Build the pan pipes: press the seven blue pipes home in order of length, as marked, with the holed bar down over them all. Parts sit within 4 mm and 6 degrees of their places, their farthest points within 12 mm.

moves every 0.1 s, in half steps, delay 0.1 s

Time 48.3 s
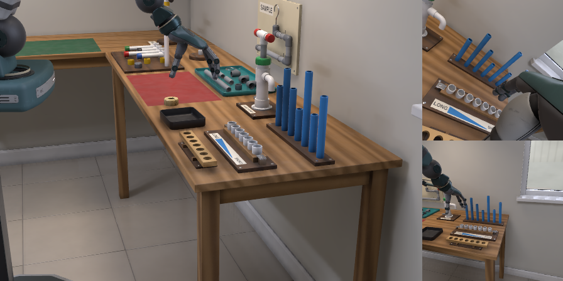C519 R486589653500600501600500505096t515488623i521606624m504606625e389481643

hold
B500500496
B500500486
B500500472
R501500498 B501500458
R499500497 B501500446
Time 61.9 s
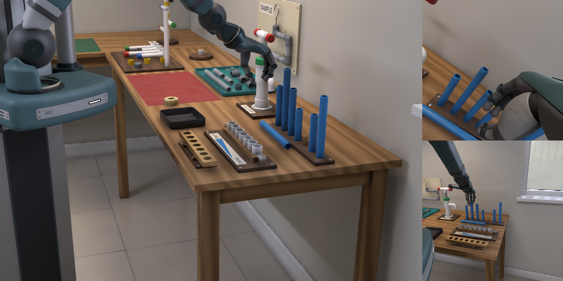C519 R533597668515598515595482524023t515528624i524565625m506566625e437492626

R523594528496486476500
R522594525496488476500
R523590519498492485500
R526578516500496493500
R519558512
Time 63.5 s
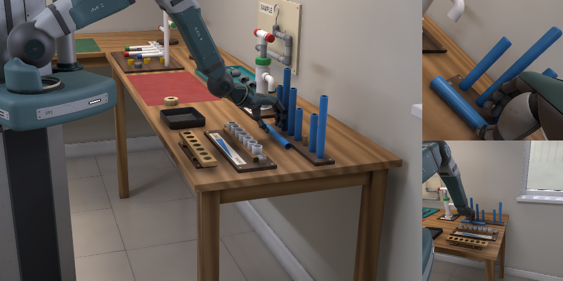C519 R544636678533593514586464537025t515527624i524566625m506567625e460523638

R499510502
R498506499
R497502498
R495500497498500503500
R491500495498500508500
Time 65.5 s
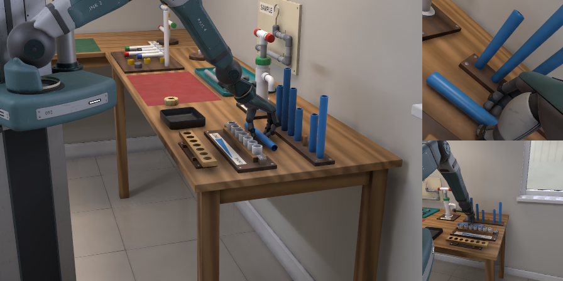C519 R535640675498600506595500531025t515527624i524566625m506567625e458520637

Ri500495500m500496500
Rt500501500i499499500m500501500
Rt500507498i499496499m500498499
Rt501515496i498493498m500494498
R500496500t502519494i499490497m499492497
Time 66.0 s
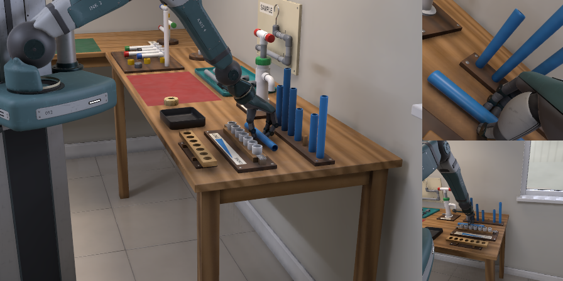C519 R535640674498600506595500532019t515530625i524563626m506564625e459520636

R500492500t502518494
R500484500t502518494i499489497m499491497
R500478500
R500468500
R500460500
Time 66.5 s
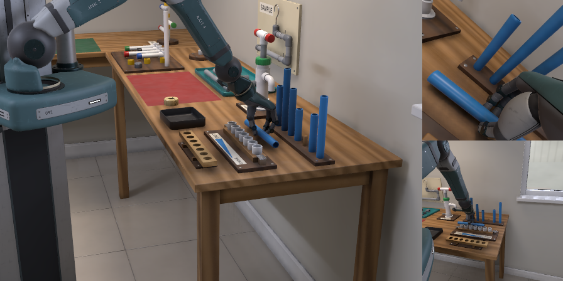C519 R535637674498600506595500532016t515532624i525563626m506563625e457518636

R500458500
R498462499
R500476500
hold
hold
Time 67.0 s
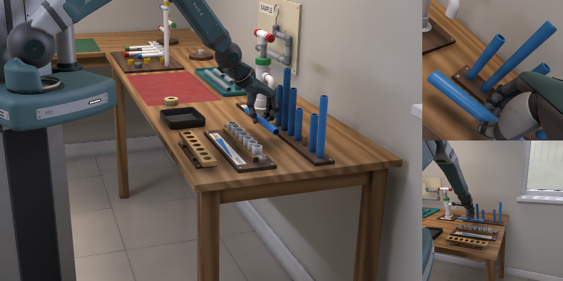C519 R535628674498600506595500532016t515532624i525562626m506563625e454512634

hold
R500490500
R500482500498498499500
R498478499494488491500
R497480501489478484500
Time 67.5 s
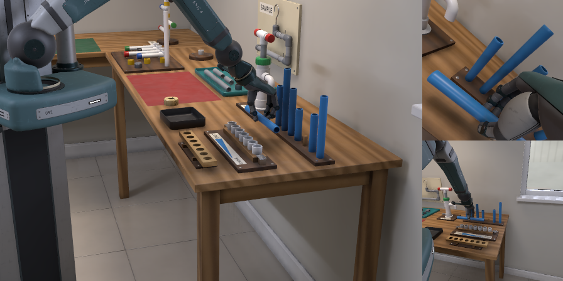C519 R535626674499600505595500533016t515532624i525562626m506563625e453511634

R496482502489478484500
R496486502491482488500
R497488501491486488500
R497488501492486486500
R497484501490482482500
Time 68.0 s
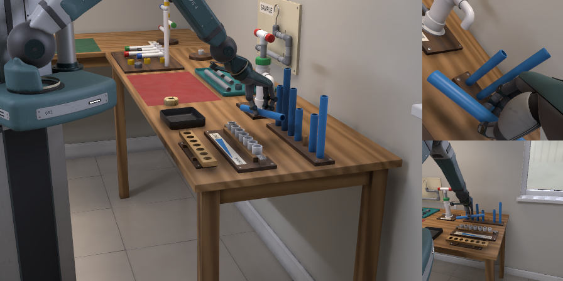C519 R535622674512599497587491549016t515532624i525562626m506563625e450507634

R494480501488478478500
R494478501487476476500
R494478501485478474500
R494480501487480476500
R497480501488480474500
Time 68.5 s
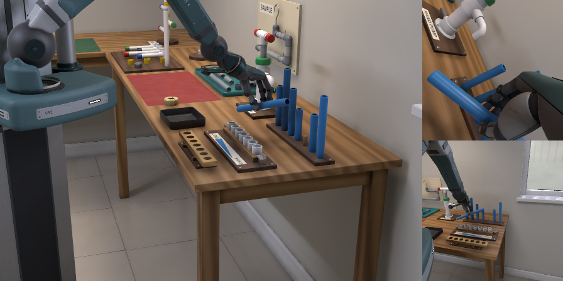C519 R534616674534594490572482567016t515532624i525562626m506563625e447504634

R497480501488482474500
R496480500488484474500
R496480500488484474500
R496480500485486474500
R496480500485486474500
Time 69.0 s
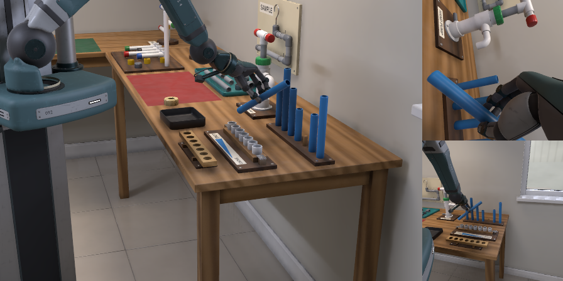C519 R534610674558581487554475580016t515532624i525562626m506563625e445501633

R496480500488488474500
R496480500488488474500
R493482500487488476500
R490482501487490476500
R488486500485490474500
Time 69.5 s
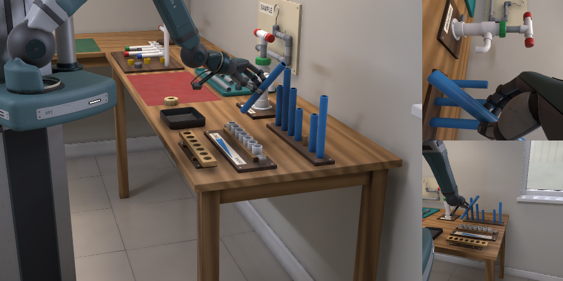C519 R534604674577562485537475589016t515532624i525562626m506563625e444500634

R484488499485490474500
R479492499487490476500i497489496
R477496500485492474500
R477500500485492474500
R478504501484492476500
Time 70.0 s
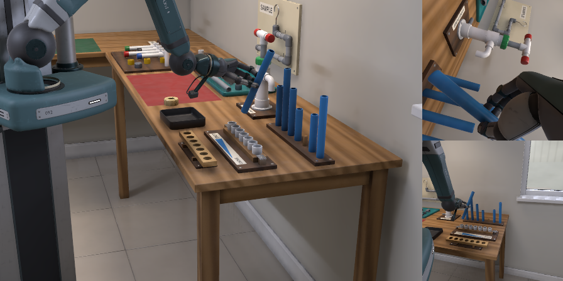C519 R529600674591540486523481595016t515532624i523562626m506563625e444501636

R478504501484492476500
R477504500484494476500
R477504500484494476500
R476504501483494478500
R477502503486496480500
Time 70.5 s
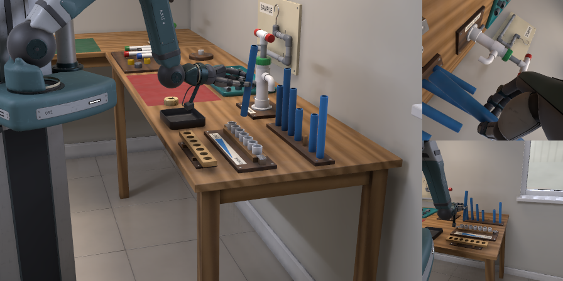C519 R523601675598516488514492599016t515532624i523562626m506563625e446506639

R477502500491496488500
R478502498
R478500501500498500500
R478500501500498500500
R477502500500498500500
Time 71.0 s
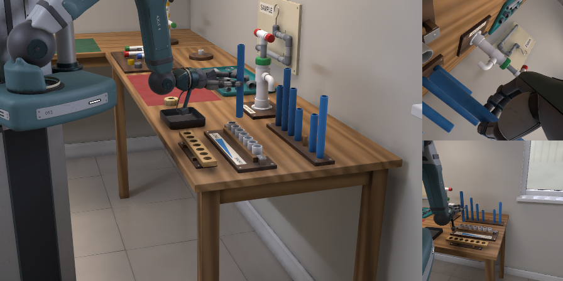C519 R517601675599506490510498599016t515532624i523562626m506563625e447507642

R478504501500498500500
R483508501500498500500
R488510500
R493506500t501518494m500492497
hold
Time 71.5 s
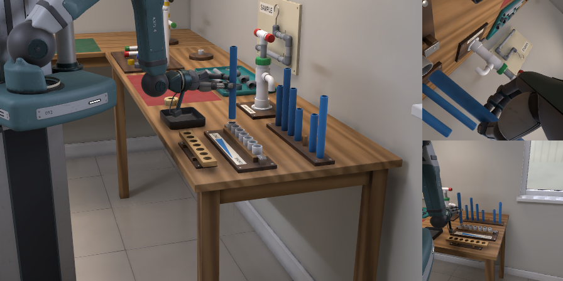C519 R512602676600506492508498600016t515532624i523562626m506563625e446508643

R498500499500500500500
hold
hold
R504502498
R505506496
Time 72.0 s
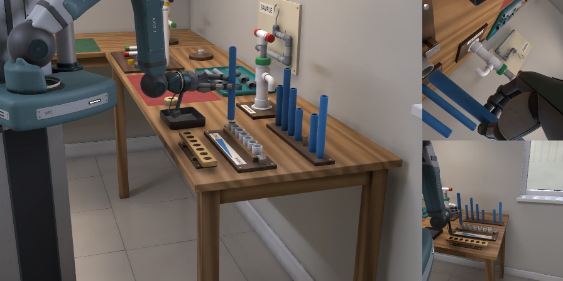C519 R512603675600506492508498600016t515532624i523562625m506563625e446508643

R504508498
R501508498500500500500
R500506500
R500504500
R500506500
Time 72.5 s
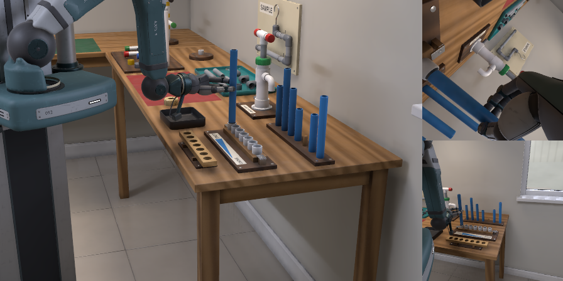C519 R512605675600506492508498600016t515532624i523562625m506563625e448510644

R500510500
R500512500
R498510499
R498506499
hold
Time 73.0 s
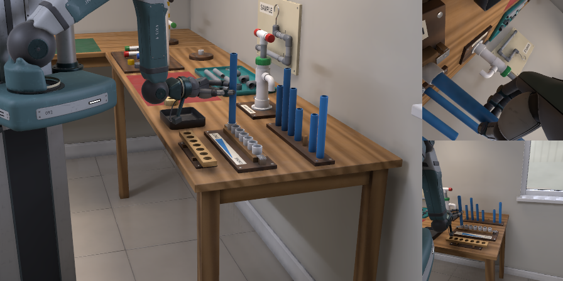C519 R512607675600506492508498600016t515532624i523562626m506563625e449512645

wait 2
Rt500509497i500495498m500496498
Rt501500500i500499500m500499500
Rt500498500i500502500m500502500
Rt500496500i499504500m500505500
Rt500496500i499505500m500505500
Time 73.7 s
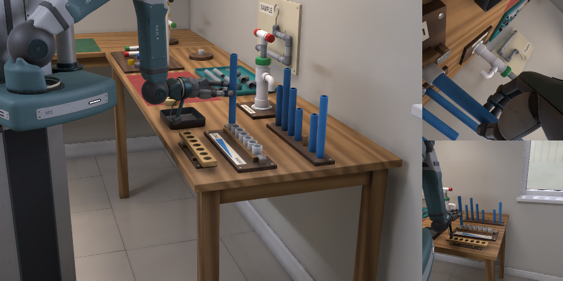C519 R512607675600506492508498600019t515529625i523563626m506563625e449513645

Rm500503500
Ri501502500
hold
hold
hold
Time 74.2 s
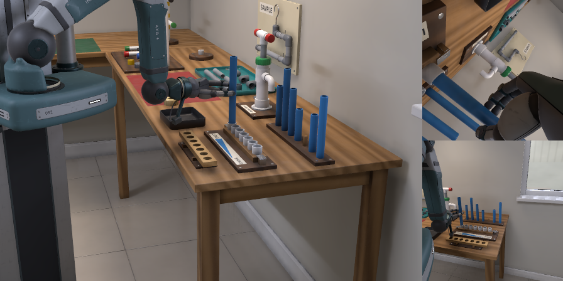C519 R512607675600506492508498600027t515526625i523568626m506568625e449513645

R497498501
R491498499
R484496499500498500500
R476494501500496500500
R470494503
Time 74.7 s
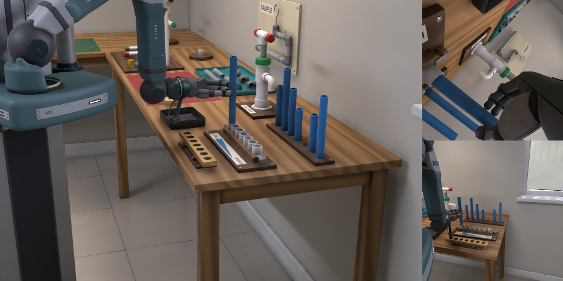C519 R510607675600506493507498600027t515526625i524568626m506568625e449512645

R468494502500496500500
R471488501500496500500
R478480501502498501500
R488474500505500508500
R496472500510502518500
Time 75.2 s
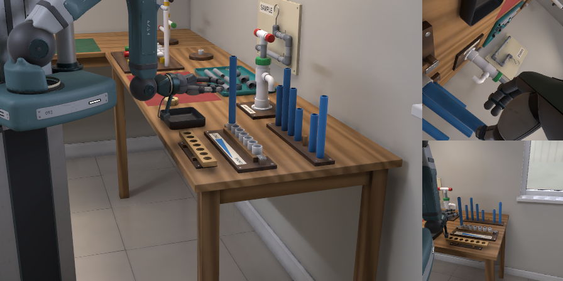C519 R503604676600506496504498600027t515526625i524568626m506568625e445508645

R500470500513502524500t500506500i500495500m500495500
R500470500514504527500
R502470501514504527500t500506500i500494500m500495500
R502468501513506529500t500506500i500494500m500495500
R501468498511506528500t500505500i500494500m500495500
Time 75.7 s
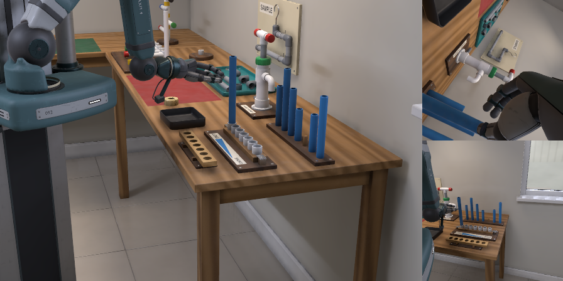C519 R502597676596528496508487599017t515531625i524563626m506563625e435495638

R501470498511506528500t500505500i500494500m500495500
R502470501511508528500t500505500i500494500m500495500
R503470502510508530500t500505500i500494500m500495500
R503470499510510530500t500506500i500494500m500495500
R503470499511510528500m500495500
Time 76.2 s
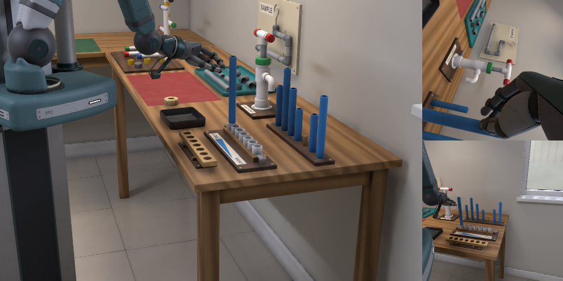C519 R503590676584554494520481596002t515538625i524554626m506556625e422485628

R502470501511512528500t500506498i499496499m500497499
R502470501508512529500t501512496i498494498m500495498
R504470500508514529500t501510497i499495498m500496498
R504472500510514530500t500504499i500498499m500499499
R504472500510516530500t500502499
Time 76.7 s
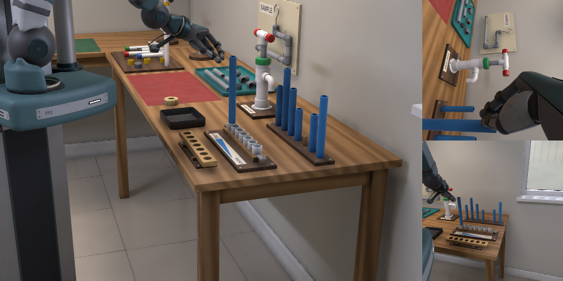C519 R503582676566575491536479591000t515544624i524551626m506551625e412480621

R504470500508516529500t500503499
R503470499508518529500t500504499
R504472498511520528500i499497499
R506476499509520524500
R507482500507516519500
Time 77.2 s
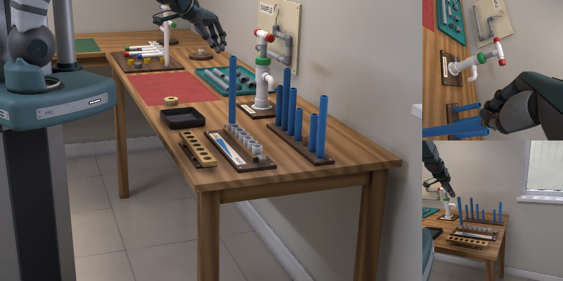C519 R503575676541591490556483581000t515543625i524551626m506552625e407478618

R504486500505512515500
R504486500505512515500
R507486500505514515500
R510488499506514513500
R511490497506514513500
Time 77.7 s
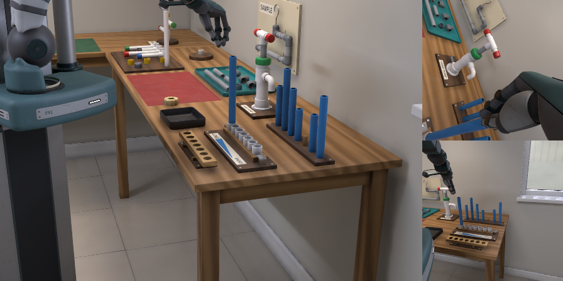C519 R504571676524597492569489572000t515543625i524551626m506552625e408478618

R511492497506516513500
R513492498506516513500
R513494498506516513500
R513496498506518513500
R514498499506518513500
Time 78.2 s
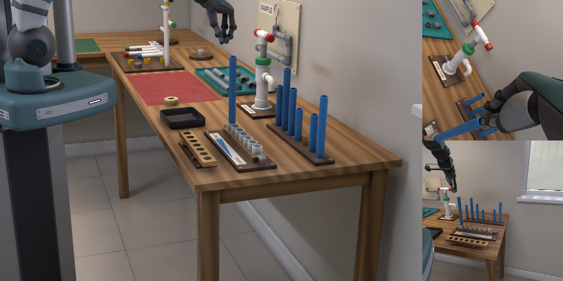C519 R506569676511599495580495560000t515543625i524551626m506552625e411479619

R520498498507518511500
R523500497506516509500
R523502497503512507500
R522506499
R517508499500502500500
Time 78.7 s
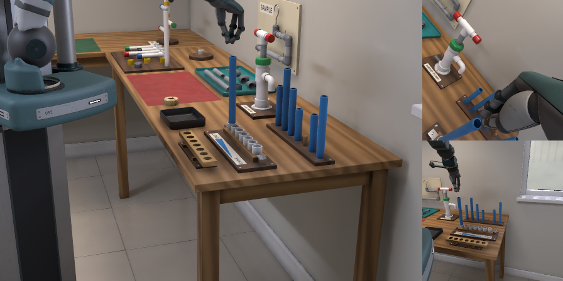C519 R511569676500600500588500547000t515543625i524551626m506552625e416481621

hold
hold
R498500499
hold
R500506500
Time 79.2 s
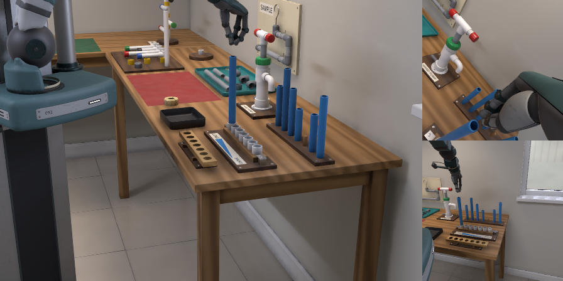C519 R513570676500600500589500546000t515543625i524551626m506552625e418482622

R498518499
R500528500
R500530500
R500526500
R500520500
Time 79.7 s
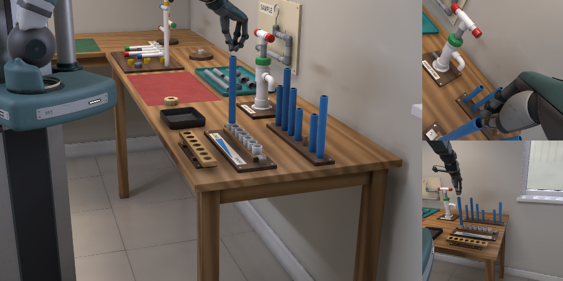C519 R513575676500600500589500546000t515543625i524551626m506552625e420482622

R500518500
R500518500
R498526499t501508497i498495498m500496498
R498538499t502514495i498492497m499493497
R499546497t502516493i497490496m499492496
